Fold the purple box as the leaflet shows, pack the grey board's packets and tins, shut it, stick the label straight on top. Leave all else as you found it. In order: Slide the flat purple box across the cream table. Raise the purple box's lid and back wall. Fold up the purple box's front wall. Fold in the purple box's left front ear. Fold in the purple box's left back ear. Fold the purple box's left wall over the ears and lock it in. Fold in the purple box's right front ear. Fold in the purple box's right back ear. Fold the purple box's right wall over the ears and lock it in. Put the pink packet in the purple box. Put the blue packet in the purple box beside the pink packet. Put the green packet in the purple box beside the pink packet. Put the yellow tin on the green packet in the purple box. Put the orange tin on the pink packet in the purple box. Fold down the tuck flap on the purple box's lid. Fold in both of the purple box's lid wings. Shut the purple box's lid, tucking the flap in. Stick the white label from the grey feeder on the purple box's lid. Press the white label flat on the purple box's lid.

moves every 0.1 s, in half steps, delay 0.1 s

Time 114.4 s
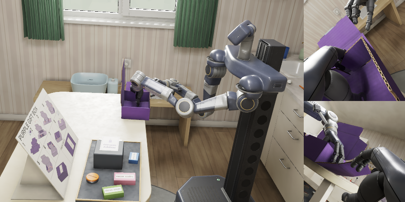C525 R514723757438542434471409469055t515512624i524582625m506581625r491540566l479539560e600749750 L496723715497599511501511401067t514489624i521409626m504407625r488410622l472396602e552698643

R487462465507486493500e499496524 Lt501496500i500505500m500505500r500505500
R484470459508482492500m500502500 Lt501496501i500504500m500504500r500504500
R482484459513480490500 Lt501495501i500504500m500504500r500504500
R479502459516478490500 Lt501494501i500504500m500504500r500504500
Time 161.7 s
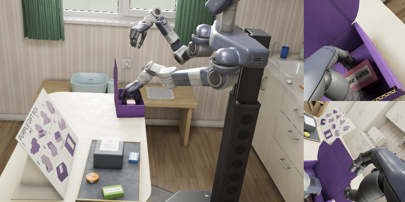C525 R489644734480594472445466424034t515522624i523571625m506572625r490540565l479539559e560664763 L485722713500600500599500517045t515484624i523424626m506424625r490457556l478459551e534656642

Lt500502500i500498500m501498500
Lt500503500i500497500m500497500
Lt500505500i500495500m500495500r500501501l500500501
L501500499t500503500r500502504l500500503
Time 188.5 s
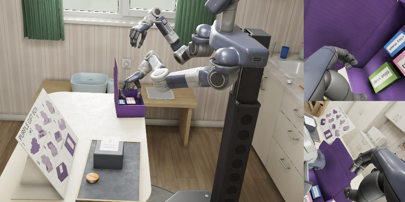C525 R489644734480594471445465424034t515522624i523571625m506572625r490540565l479539559e560664763 L487701685504594466599500513066t515493625i524413626m506412625r490460566l479461559e523656628

L523494401499520499500e475524393
L523500401499522499500e484522391
L520502401499522499500e493518391
L516502400499520499500e501514388
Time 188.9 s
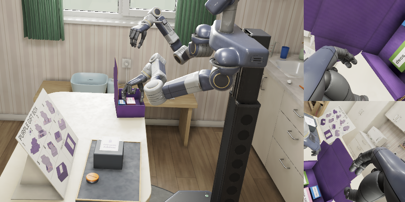C525 R489644733480594472445465424034t515522624i523571625m506572625r490540565l479539559e560664763 L491698664499594466600500498070t515496625i524411626m506411625r490460566l479461559e517661603

L507504400499520499500e510508385
L497506401500522500500e520504384
L487508402500522500500e530500383
L477508404499520499500e538494388
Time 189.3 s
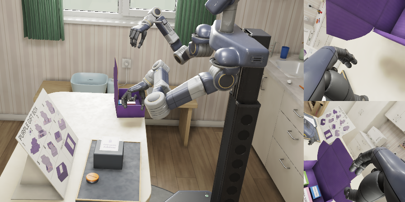C525 R489644734480594472445465424034t515522624i523571625m506572625r490540565l479539559e560664763 L491698643493594467598500482070t515496625i524411626m506411625r490460566l479461559e520665577

L470508405499520499500e548490393
L466510407500520500500e558488397
L465510408500520500500e564486405
L463510407500522500500e566484417
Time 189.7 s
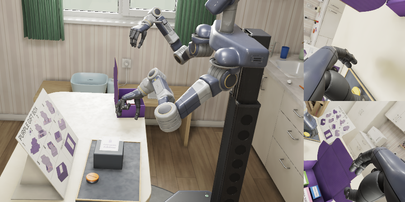C525 R489644734480594472445465424034t515522624i523571625m506572625r490540565l479539559e560664763 L485700622489594468594500466070t515496625i524411626m506411625r490460566l479461559e531664552

L463510407501522501500e569482425
L465510408501520501500e566478436
L470508425500516500500
L487504462
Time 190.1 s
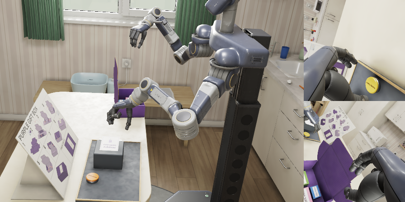C525 R489644734480594472445465424034t515522624i523571625m506572625r490540565l479539559e560664763 L477702604484594470588500453070t515496625i524411626m506411625r490460566l479461559e546660536

hold
hold
L501502501
L500508500501494501500t500498500i500501500m500501500
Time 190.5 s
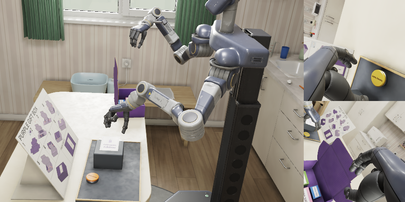C525 R489644734480594472445466424034t515522624i523571625m506572625r490540565l479539559e560664763 L474702597483594471586500448070t515496625i524411626m506411625r490460566l479461559e549659533

L500518500501480501500t500492500i500503500m500504500r500500499l500500499
L501528501500470500500t500498500i500501500m500501500r500501500l500501500
L501530501499468499500t500492500i500505500m500505500r500500498l500500499
L500530503500468500500t500503500i500499500m501500500r500500501l500500501
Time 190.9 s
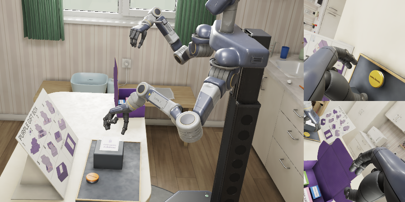C525 R489644733480594472445466424034t515522624i523571625m506572625r490540565l479539559e560664763 L474705597486594469592500460063t515491625i524413626m506413625r490460566l479461559e547663536

L500530500499468501500i500499500
L501538499499476501500m500498500r500500501e484514521
L501550499500490500500
L501550499
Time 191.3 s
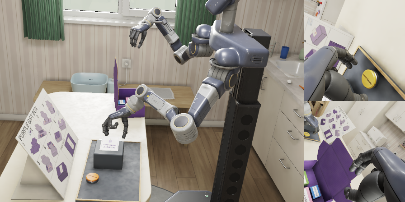C525 R489644734480594472445466424034t515522624i523571625m506572625r490540565l479539559e560664763 L474713598494594466598500481065t515493625i524413626m507413625r490460566l479461560e544668542

L501538499
L501520499
hold
hold
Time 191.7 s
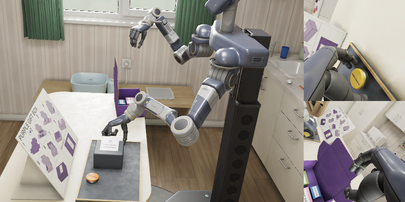C525 R489644734480594472445466424034t515522624i523571625m506572625r490540565l479539559e560664763 L473721598494594466598500482066t515494625i524413626m506413625r490460566l479461560e546672543

L501502499t500497500i500503500m500503500
Lt500496500i500504500m500505500
Lt500496500i500504500m500505500
Lt500496500i500505500m500505500
Lt500496500i500505500m500505500
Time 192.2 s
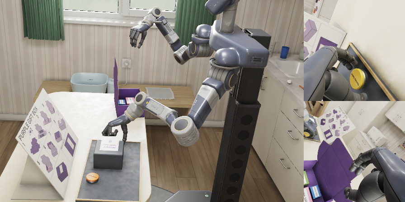C525 R489644734480594472445466424034t515522624i523571625m506572625r490540565l479539559e560664763 L473721598494594466598500482060t515491625i524416626m506417625r490460566l479461560e546672543

Lt500496500i500505500m500505500
Lt500496500i500505500m500505500
Lt500496500i500505500m500505500
Lt500496500i500505500m500505500
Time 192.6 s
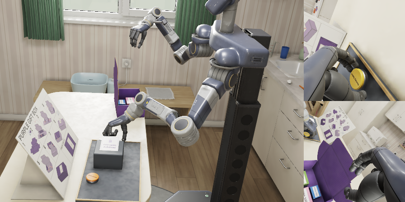C525 R489644734480594472445466424034t515522624i523571625m506572625r490540565l479539559e560664763 L473721598494594466598500482048t515486625i524423626m506424625r490460566l479461560e546672543

Lt500496500i500505500m500505500
Lt500495500i500506500m500505500
Lt499500500i500506500m500500499
Lt500494499i500503499m500503499r500500499l500500499
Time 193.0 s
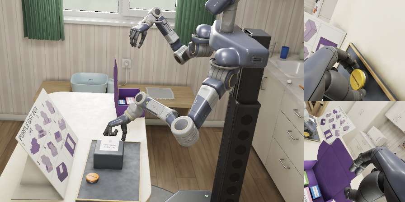C525 R489644734480594472445466424034t515522624i523571625m506572625r490540565l479539559e560664763 L473721598494594466598500482040t515483625i524428626m506428626r490460566l479461560e546672543

Lt501486498i499504499m500506498r500500497l500500497
Lt502485497l501500497
Li499505499r500500497
Li499507498m500507498r500500497l501499498
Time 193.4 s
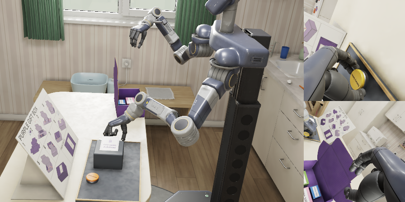C525 R489644734480594472445466424034t515522624i523571625m506572625r490540565l479539559e560664763 L473721597494594466598500482038t515482625i524429626m506429625r490460564l479461557e546672543

Lt501487498m500508498r500500497l501500498
Lr500500497l500500498
Lm500507498r500500497l500500498
hold
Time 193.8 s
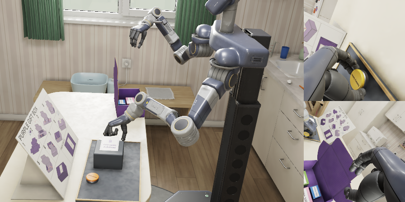C525 R489644734480594472445466424034t515522624i523571625m506572625r490540565l479539559e560664763 L473721598494594466598500482038t516482624i523429625m506429625r490460561l479460555e546672543

Lt501485498r500499498l500499498
L503502497
hold
Lr499499499l500499499
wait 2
L501490499r500499499
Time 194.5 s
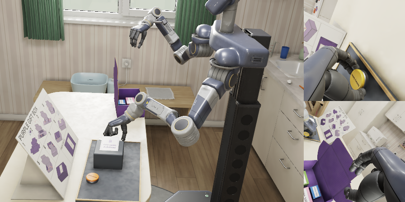C525 R489644734480594472445466424034t515522624i523571625m506572625r490540565l479539559e560664763 L474721597494594466598500482038t515482625i523429625m506429625r490459557l478459552e546672543

L501472499m500507498
L501438499t501484497i499507499r500499499e480468492
L504412501r500499499e473454490
L514410523500504500500t501483497i499508499m500508498e466456500
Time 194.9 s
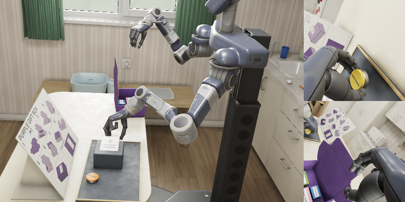C525 R489644734480594472445466424034t515522624i523571625m506572625r490540565l479539559e560664763 L473713597494594466598500482038t515482625i523429625m506429625r490458556l478458551e544669542

L525424548500510500500t501482496i499509498
L535456572500516500500t501481496m500509497
L541488589500520500500
L544502595500522500500e455496548
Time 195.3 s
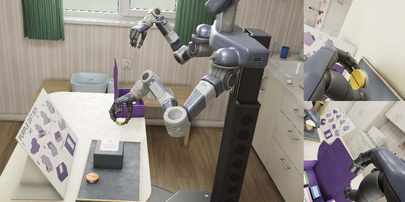C525 R489644734480594472445466424034t515522624i523571625m506572625r490540565l479539559e560664763 L479697610490594467596500473037t515481624i524430625m506429625r490457556l478458551e537663545

L547504595500522500500e453494552
L547504595500522500500e456498558
L544504595500522500500e459498566
L537504596500522500500e460496571
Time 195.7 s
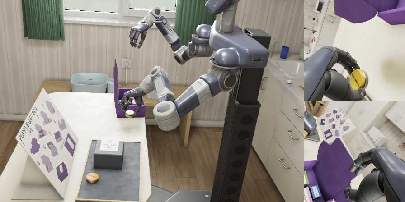C525 R489644734480594472445466424034t515522624i523571625m506572625r490540565l479539559e560664763 L488697629486594469591500459037t515481624i524430625m506429625r490457556l478458551e527663556

L527506600501524499500e462494575
L508504602501524499500e465490578
L494504602500522500500e469486579
L486502602501522501500e476482578
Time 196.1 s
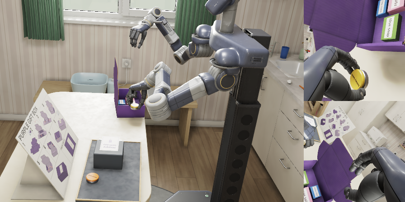C525 R489644734480594472445466424034t515522624i523571625m506572625r490540565l479539559e560664763 L492698655481594472581499442037t515481624i524430625m506429625r490457556l478458551e519662573

L483502602503522500500e480480574
L482504600503522500500e484480575
L483510596501522501500e490482572
L484534581501520501500
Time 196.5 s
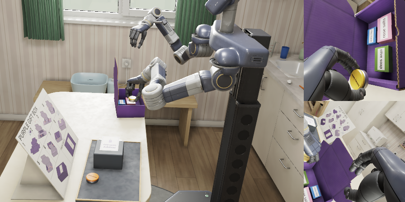C525 R489644734480594472445466424034t515522624i523571625m506572625r490540565l479539559e560664763 L488699678476594475570499429037t515481624i524430625m506429625r490457556l478458551e515659591

L489558559501514501500
L494568528501508501500
L499564507
L500548497
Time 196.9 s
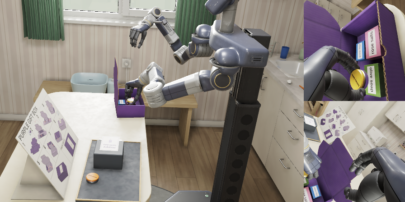C525 R489644734480594472445466424034t515522624i523571625m506572625r490540565l479539559e560664763 L486711689474594477564499423037t515481624i524430625m506429625r490457556l478458551e517661601

L501532496
L501522496
L500514497
L501508499
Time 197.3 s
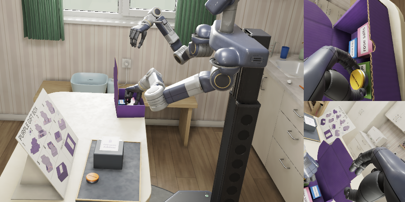C525 R489644734480594472445466424034t515522624i523571625m506572625r490540565l479539559e560664763 L486717689474594478563500423037t515482624i524430625m506429625r490457556l478458551e519665601

hold
hold
Lt501486498i500506499m500506499
Lt500495500i500502500m500502500
Lt500501500i500499500m500499500
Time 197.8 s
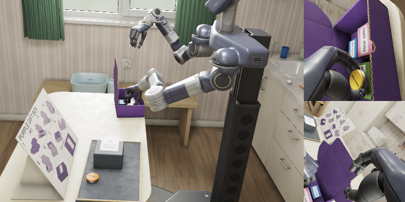C525 R489644734480594472445466424034t515522624i523571625m506572625r490540565l479539559e560664763 L486717689474594478564500423038t515482625i524430625m506429625r490457556l478458551e519666601

Lt500502500i500498500m500498500
Lt500503500i500496500m500497500
Lt500503500i500495500m500496500
Lt501504500i500490500m500494500r500500503l500501502
L501504496t501501500i500489501m500495500r500501504l500502505
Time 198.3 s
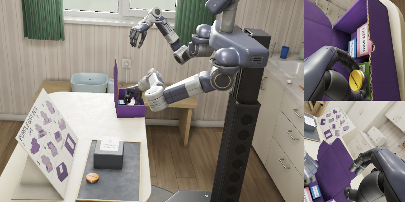C525 R489644734480594472445465424034t515522624i523571625m506572625r490540565l479539559e560664763 L486718689474594478563500423044t514486625i523428625m506426625r490457556l478458551e519666601

Lt500499500i500490501r500502507l500501504
Lt500498500i501493500r500501504
Lr500499503l501500502
L501496499r500500502e493486501
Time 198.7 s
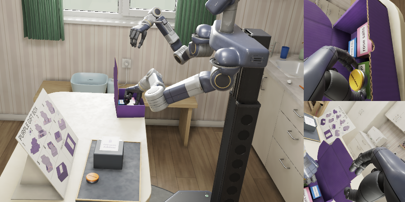C525 R489644734480594472445466424034t515522624i523571625m506572625r490540565l479539559e560664763 L486718689474594478563500423051t515486625i523419626m506421625r490459562l478460556e519666601

L501486499r500500502l500500502
L501464499i500502500l500500502
L501442499i500504500r500501501
L503426497i500504500r500501501
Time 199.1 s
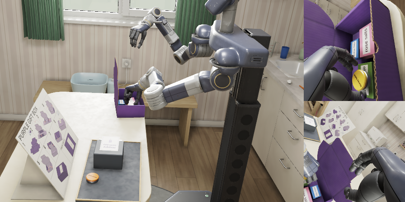C525 R489644734480594472445465424034t515522624i523571625m506572625r490540565l479539559e560664763 L486714689474594478563500423052t515486625i524416625m506421625r490459564l478460558e517663601

L503422489t500505500i500498500m500495500r500501501l501501501e483458494
L510446453501498499500t500513500i500488500m500487500e487474456
L517476412504498496500e499500417
L521492391506498494500e510514397
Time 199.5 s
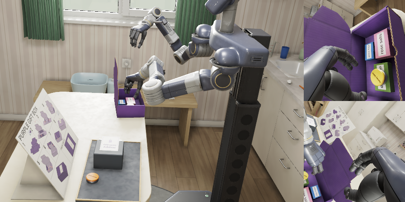C525 R489644734480594472445465424034t515522624i523571625m506572625r490540565l479539559e560664763 L486699687474594478563500423056t515488625i524418625m506418626r490460566l479461559e515657597

L523496390504498496500e520514398
L521496391503498494500e528512398
L518494394503498494500e537508398
L511496393503498494500e545506398
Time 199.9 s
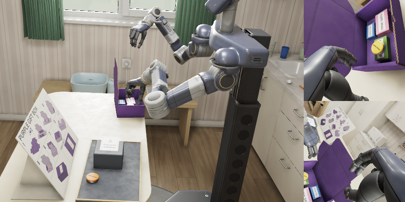C525 R489644733480594472445466424034t515522624i523571625m506572625r490540565l479539559e560664763 L491696662477596482565501424076t515499625i524408625m506408625r490460566l479461560e519661573

L504496391503498494500e555502400
L494498390504498493500e564498405
L484498391504496493500e566494417
L476498394503496494500e566492425
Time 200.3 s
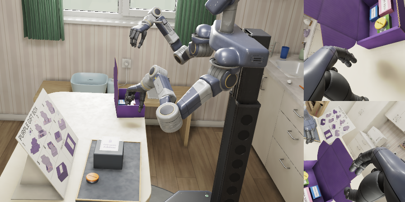C525 R489644734480594472445465424034t515522624i523571625m506572625r490540565l479539559e560664763 L492695638482597485566501425076t515499625i524408625m506408625r490460566l479461560e532663550

L470496397504498496500e565488438
L467496397504498496500
L469496395504498496500
L469496395504498496500
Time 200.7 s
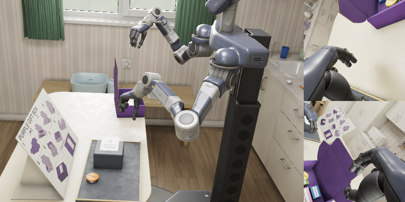C525 R489644734480594472445465424034t515522624i523571625m506572625r490540565l479539559e560664763 L485694615486598488567501426076t515499625i524408625m506408625r490460566l479461560e548662536

L469498395503498494500
L467498397503498494500e531482477
L469496398504498496500e524482482
L470496397504498496500e517484486
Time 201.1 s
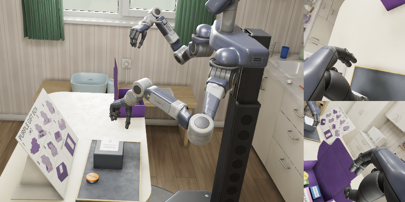C525 R489644734480594472445465424034t515522624i523571625m506572625r490540565l479539559e560664763 L478693592490599491569500427076t515499625i524408625m506408625r490460566l479461560e558661529

L470496397504498496500e508486492
L467498397504498496500e500486494
L469502398504498496500e489484497
L469508398504498496500e483484500
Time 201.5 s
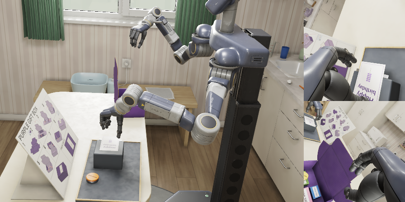C525 R489644734480594472445466424034t515522624i523571625m506572625r490540565l479539559e560664763 L471692569493600494570501428076t515499625i524408625m506408625r490460566l479461560e561659527

L469514398504498496500e477484503
L472524401503498494500
L472532404501498496500
L470538405503498497500
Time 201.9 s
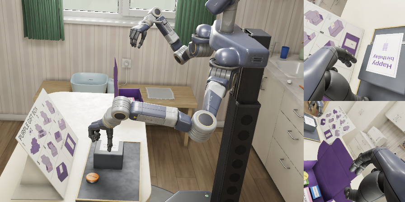C525 R489644733480594472445466424034t515522624i523571625m506572625r490540565l479539559e560664763 L464694550497600498571501429076t515499625i524408625m506408625r490460566l479461560e557656528

L475542412503498497500
L486530446500498497500
L497510480
hold
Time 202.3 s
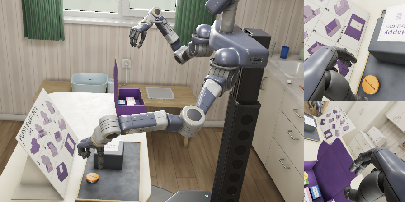C525 R489644733480594472445466424034t515522624i523571625m506572625r490540565l479539559e560664763 L458702530500600501571500430076t515499625i524408625m506408625r490460566l479461560e547654532

hold
hold
hold
L501504501
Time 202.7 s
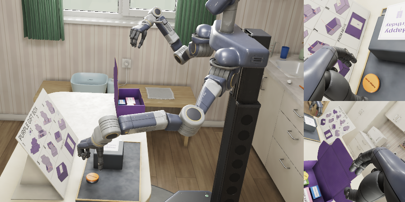C525 R489644733480594472445466424034t515522624i523571625m506572625r490540565l479539559e560664763 L458702530500600500572500430076t515499625i524408625m506408625r490460566l479461560e547654532

hold
hold
hold
L501522501t500499500i500502500m500501500
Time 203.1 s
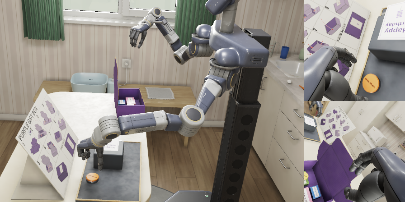C525 R489644733480594472445466424034t515522624i523571625m506572625r490540565l479539559e560664763 L458702530500600500572500430076t515499625i524408625m506408625r490460566l479461560e547654532

L500542500t500493501i499505501m500504500r500500499l500500499
L500550500t500498500i500502500m500501500r500499500l500499500e492508508
L500550500t500493500i500504500m500504499r500500499l500500499
L503550500t500502500i500500499m500501500r500500501l500500501
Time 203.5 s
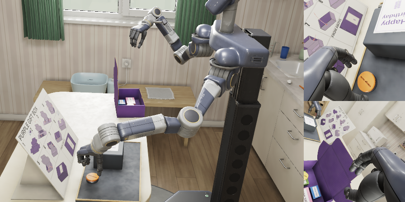C525 R489644733480594472445466424034t515522624i523571625m506572625r490540565l479539559e560664763 L458711530500600500572500430069t515495625i524411625m506410625r490460565l479461559e546656534

L503546500t500502499i500498500m500499500
L503536500
L501524501
L501512499t500501500
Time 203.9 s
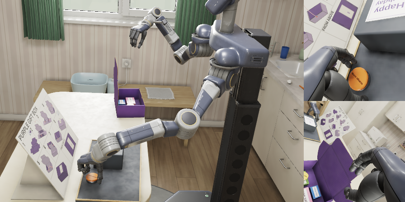C525 R489644733480594472445466424034t515522624i523571625m506572625r490540565l479539559e560664763 L458720530500600500572500430071t515496624i524410625m506410625r490460566l479461560e545660536

L501506499
hold
Lt500495500i500504500m500504500
Li500505500m500505500
Lt500495500i500505500m500505500
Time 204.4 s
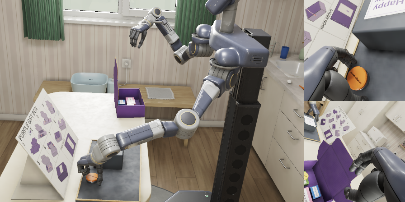C525 R489644733480594472445466424034t515522624i523571625m506572625r490540565l479539559e560664763 L458721530500600500572500430070t515496624i524411625m506411625r490460566l479461560e544660537

Lt500495500i500505500m500505500
Lt500495500i500505500m500505500
Lt500495500i500505500m500505500
Lt500496500i500505500m500505500
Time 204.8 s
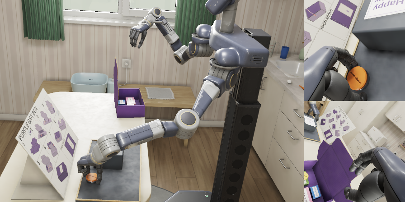C525 R489644733480594472445466424034t515522624i523571625m506572625r490540565l479539559e560664763 L458721530500600500572500430056t515489624i524418625m506418625r490460566l479461560e544660537

Lt500496500i500505500m500505500
Lt500496500i500505500m500505500
Lt500496500i500505500m500505500
L503500500t500501500i500501500m501500500
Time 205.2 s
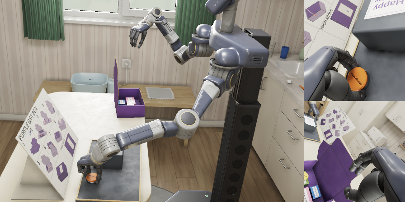C525 R489644733480594472445466424034t515522624i523571625m506572625r490540565l479539559e560664763 L458721530500600500572500430046t515485624i524424625m506424625r490460566l479461560e544660537

Lt500493499i500502499m500502499r500500499l500500499
Lt501486498i499505499m500505498r500500497l501500497
Lt501481497i499508499m500508498
Lt501483497r500500497l501500497
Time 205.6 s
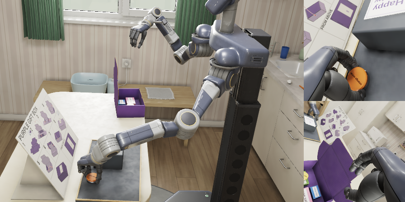C525 R489644733480594472445466424034t515522624i523571625m506572625r490540565l479539559e560664763 L458721530500600500572500430044t515483624i524424625m506425625r490460564l479461558e544660537

Lt501483497i499510499m500509498r500500497l501500497
Lr500500497
Lr500500497l500500498
Lr500500497l500500498
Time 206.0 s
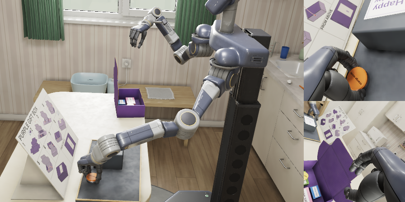C525 R489644733480594472445466424034t515522624i523571625m506572625r490540565l479539559e560664763 L458721530500600500572500430043t515483624i524425626m506425625r491460561l480461555e544660537

hold
Lr499499498l500499498
hold
L500498500
Lr500499499l500499499
hold
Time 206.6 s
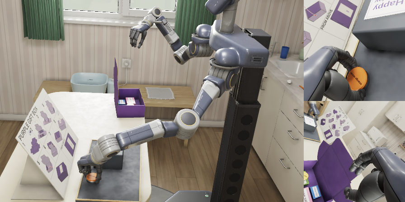C525 R489644733480594472445466424034t515522624i523571625m506572625r490540565l479539559e560664763 L458721530500600500572500430043t515483624i524425626m506425625r490459557l479460552e544660537

hold
L503490500r500499499l500499499
L503472500
L503440500
